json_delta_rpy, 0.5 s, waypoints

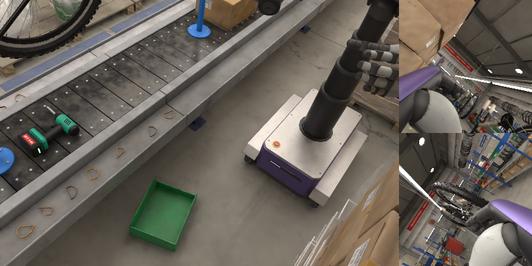R 519 -742 1233, 75 65 13, 66 -75 -4, 168, tips 26 -18 216, 37 182 218, 7 183 219, -22 184 213, -49 181 180. L 619 66 1221, 40 -92 2, -84 -38 -39, 168, tips 26 18 216, 37 -182 218, 7 -183 219, -22 -184 213, -49 -180 180. Camera 1575 161 1779, -54 -34 -77, -62 77 10

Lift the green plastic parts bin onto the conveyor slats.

{"right": {"position": {"x": 53.3, "y": 32.5, "z": -65.9}, "rotation": {"roll": -12.7, "pitch": 6.2, "yaw": 5.9}, "grip": 0.76, "thumb": {"thumb_x": 0.4, "thumb_y": 25.4, "thumb_z": 1.3}, "index": {"index_x": -0.1, "index_y": -26.2, "index_z": 1.0}, "middle": {"middle_x": 0.1, "middle_y": -23.5, "middle_z": -0.1}, "ring": {"ring_x": 0.1, "ring_y": -23.7, "ring_z": 0.0}, "little": {"little_x": 0.9, "little_y": -15.7, "little_z": 8.2}}, "left": {"position": {"x": 2.6, "y": -45.2, "z": -43.1}, "rotation": {"roll": 8.3, "pitch": -4.4, "yaw": -4.5}, "grip": 0.76, "thumb": {"thumb_x": 0.3, "thumb_y": -25.5, "thumb_z": 1.3}, "index": {"index_x": -0.1, "index_y": 26.2, "index_z": 1.0}, "middle": {"middle_x": 0.0, "middle_y": 23.5, "middle_z": -0.1}, "ring": {"ring_x": 0.1, "ring_y": 23.7, "ring_z": 0.0}, "little": {"little_x": 0.8, "little_y": 19.7, "little_z": 9.5}}}
